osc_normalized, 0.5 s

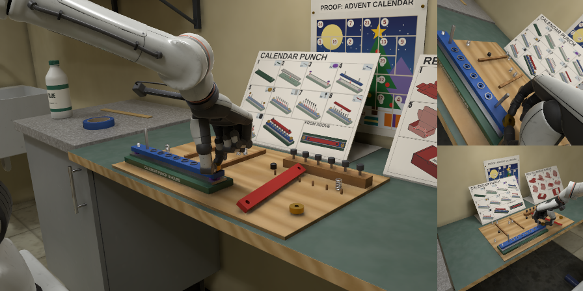R 531 -70 911, 4 1 -100, 92 39 4, 9, tips 21 44 155, 28 86 157, 9 63 98, -14 58 88, -30 58 79. Base. Camera -57 -750 1229, 63 72 -28, 74 -67 -5

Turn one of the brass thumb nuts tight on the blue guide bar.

[0.000, 0.000, 0.000, 0.000, 0.000, 0.000, 0.76, -0.039, -0.077, 0.011, 0.015, 0.075, 0.015, 0.000, 0.000, 0.008, 0.000, 0.000, 0.000, 0.000, 0.000, 0.000, 0.000, 0.000, 0.000]
